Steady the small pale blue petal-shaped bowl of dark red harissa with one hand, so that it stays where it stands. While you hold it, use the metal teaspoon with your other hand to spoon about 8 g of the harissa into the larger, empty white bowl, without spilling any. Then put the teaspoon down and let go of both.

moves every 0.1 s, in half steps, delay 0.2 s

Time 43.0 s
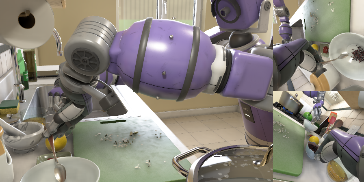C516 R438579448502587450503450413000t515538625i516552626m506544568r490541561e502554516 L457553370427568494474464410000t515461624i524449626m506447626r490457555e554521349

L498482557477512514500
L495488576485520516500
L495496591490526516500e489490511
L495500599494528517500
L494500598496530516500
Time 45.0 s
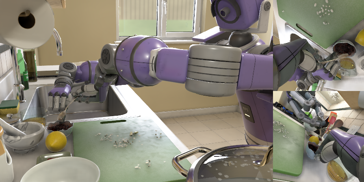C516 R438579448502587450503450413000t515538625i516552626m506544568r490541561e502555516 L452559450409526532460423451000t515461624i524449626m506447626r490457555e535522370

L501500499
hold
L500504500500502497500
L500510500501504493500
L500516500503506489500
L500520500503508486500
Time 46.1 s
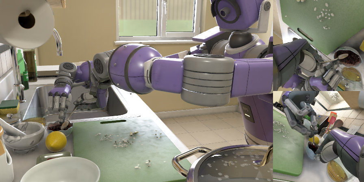C516 R438579448502587450503450413000t515538625i516553626m506544568r490541561e502555516 L453567451415536538448429453000t515461624i524449626m506447626r490457555e533527372

L494510494499500501500
L491506492497500503500
L490504493497500503500
L490504493497500503500
L490504493496500504500
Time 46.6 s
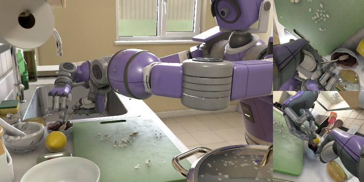C516 R438579448502587450503450413000t515539625i517553626m506544568r490541561e502555516 L451570449414536538449427453000t515461624i524450625m507447625r490457555e533529372

L494506494494500509500
L497506497492500511500
L501508501489500514500
L506508506487500516500
L507508504487500516500
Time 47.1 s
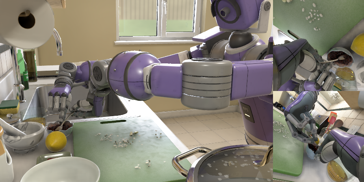C516 R438579448502587450503450413000t515539625i517553626m506544568r490541561e502555516 L449571448413532536454423457000t515461624i524449625m507447625r490457555e533529372

L507508504487500516500e499480504
L506508506487500516500e499484504
L507508507486500517500
L507506504486500517500
L507504504486500517500
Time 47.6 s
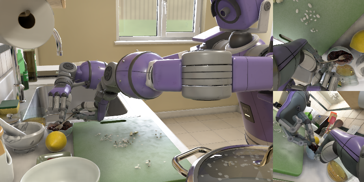C516 R438579448502587450503450413000t515539625i517553626m506544568r490541561e502555516 L451573449408522533467411468000t515461624i524449625m507447625r490457555e533525373

L506504506487500516500t504484494i497510496
L506504506487500516500
L504500504489500514500
L503496503490500513500
L503492503492500511500
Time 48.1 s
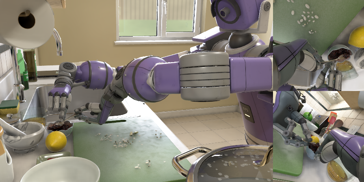C516 R438579448502587450503450413000t515539625i517553626m506544568r490541561e502555516 L452574450406511531482404480000t515461624i524449626m507447625r490457555e532526374

L504492501493498510500
L504494501496500507500
L501494501496500504500
hold
hold
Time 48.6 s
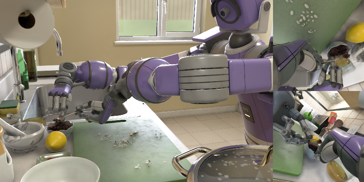C516 R438579448502587450503450413000t515539625i517553626m506544568r490541561e502555516 L453572451405505530490402485000t515461624i524449626m507447625r490457555e532527374

hold
hold
hold
hold
L499494499500498500500e499490504
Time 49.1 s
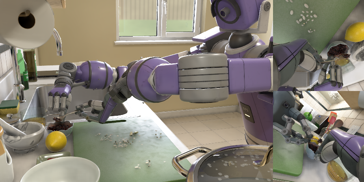C516 R438579448502587450503450413000t515539625i517553626m506544568r490541561e502555516 L453571451405505530491401487000t515461624i524449626m507447625r490457555e532527374

L500486497500494500500e500484503
L499476496499490501500
L496468493499486501500
L494464492497484500500
L496464487497484500500
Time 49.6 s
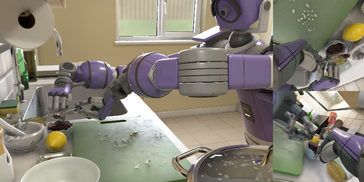C516 R438579448502587450503450413000t515539625i517553626m506544568r490541561e502554516 L453568450403504525492401487000t515461624i524449626m507447625r490457555e532524375

L501472473497482500500
L505478458499480501500e510478487
L507484445499480501500
L508486435497478500500
L508488432497478500500
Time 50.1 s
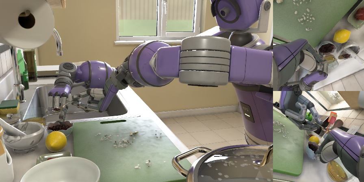C516 R438579448502587450503450413000t515539625i517553626m506544568r490541561e502554516 L453560442400504508495401487000t515461624i524449626m507447625r490457555e532519375

L508488429497478500500
L508490429497478500500e520490474
L508492429497478503500e520486477
L508496429497476503500e520496474
L507498428497476500500e520500474
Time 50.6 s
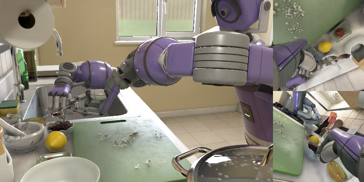C516 R438579448502587450503450413000t515539625i517553626m506544568r490541561e502554516 L455557422401504488498401489000t515461624i524449626m507447625r490457555e537517368

L508502426497476500500e518498479
L507502428497478500500
L506504425497478500500
L506504425499478499500
L508504438506482497500
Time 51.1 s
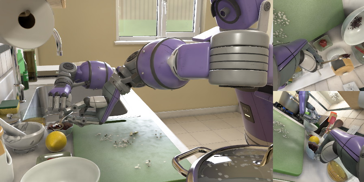C516 R438579448502587450503450413000t515539625i517553626m506544568r490541561e502555516 L457557401406502467501400492000t515461624i524449626m507447625r490457555e543516361

L507500450514486494500
L505494466523492491500
L505492475530496487500e528492477
L506490480534500486500e531490477
L504490479535500484500
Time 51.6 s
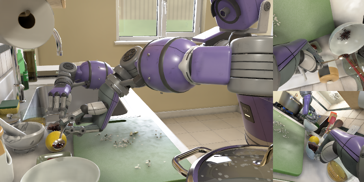C516 R438579448502587450503450413000t515539625i517553626m506544568r490541561e502555516 L459557387411512456497402479000t515461624i524449626m507447625r490457555e549518354

L504492476534500486500
L503492475535500487500
L503496472534500486500
L503496472534500486500
L500496475535502487500
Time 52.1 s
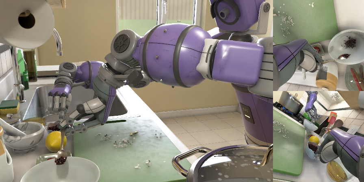C516 R438579448502587450503450413000t515539625i517553626m506544568r490541561e501555517 L461556381415538464484416449000t515461624i524449626m507447625r490457555e556518349

L497496475535502487500
L494496477535500484500
L493498479535500484500
L491498480534500486500
L491500477534500486500
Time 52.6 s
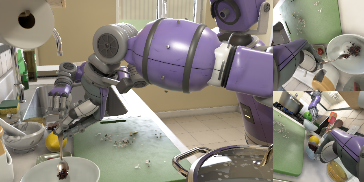C516 R438579448502587450503450413000t515539625i517553626m506544568r490541561e501555517 L460556375421559481473440425000t515461624i524449626m507447625r490457555e558521347

L490500479534500486500
L490504476534500486500
L490506476534500486500
L490506476532498487500
L490504482524498490500
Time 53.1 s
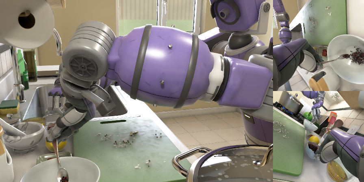C516 R438579448502587450503450413000t515539625i517553626m506544568r490541561e501555517 L458556369430572503467471410000t515461624i524449626m507447625r490457555e553525350

L494504489516500493500
L497502494508500497500
hold
hold
hold
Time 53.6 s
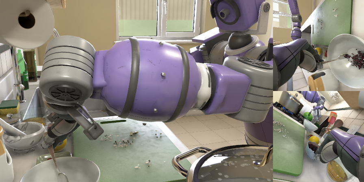C516 R438579448502587450503450413000t515539625i517553626m506544568r490541561e501555517 L457557366435575516466490407000t515461624i524449626m507447625r490457555e545527356

hold
L500494506493500501500
L502486513486500506500
L502474521477500509500
L502466530470500513500
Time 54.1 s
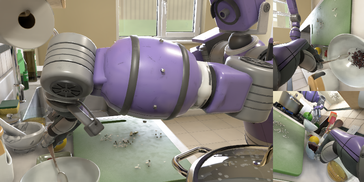C516 R438579448502587450503450413000t515539625i517553626m506544568r490541561e501555517 L457557367435575513466486407000t515461624i524449626m507447625r490457555e546527356

L500466534466500514500e524466484
L502470535466502514500e521466490
L502476544473506516500
L502484558482512519500
L501488571487520521500
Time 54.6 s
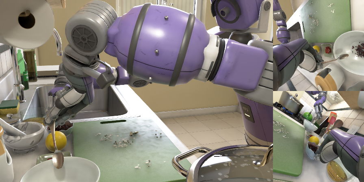C516 R438579448502587450503450413000t515539625i517553626m506544568r490541561e502554516 L457548375426567493469456416000t515461624i524449626m507447625r490457555e552520351

L501494582495528523500
L499498586497532523500
L501500588499532521500
L501502585499530521500
Rt502505499 L499504583497530523500
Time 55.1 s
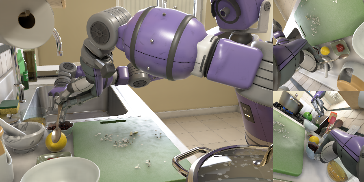C516 R438579448502587450503450413000t515539625i517553626m506544568r490541561e502555516 L456545396413550506462442428000t515461624i524449626m507447625r490457555e553520351

L496512586499528521500e480512514
L494518589500528520500
L491520589499526518500
L491522589497524520500
L491526586499524518500
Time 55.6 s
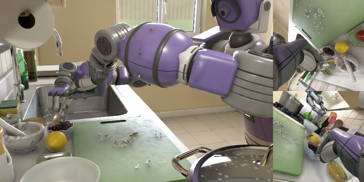C516 R438579448502587450503450413000t515538625i517553626m506544568r490541561e502554516 L455548421410533529456433440000t515461624i524449626m507447625r490457555e548524354

L491530581497524517500
L495534565497520514500
L500540551500514511500
L504544532501508507500
L504546521499506504500
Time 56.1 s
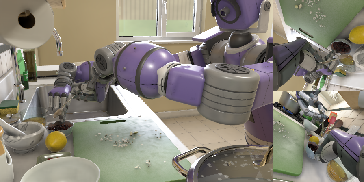C516 R438579448502587450503450413000t515538625i517553626m506544568r490541561e502555516 L453555443414520547456425450000t515461624i524449626m507447625r490457555e540531362

L502542516497504503500
L497536511496500504500
L496534507494500506500
L496532507493500507500e497504506
L496528504489500511500e497496503
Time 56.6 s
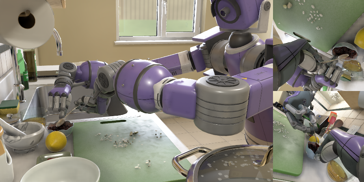C516 R438579448502587450503450413000t515538625i517553626m506544568r490541561e502555516 L454566448415517549458422453000t515461624i524449626m507447625r490457555e538537365

L497524503486500514500
L499526501486500514500
L497522500487500516500
L499520499489500511500
L499514499492500509500
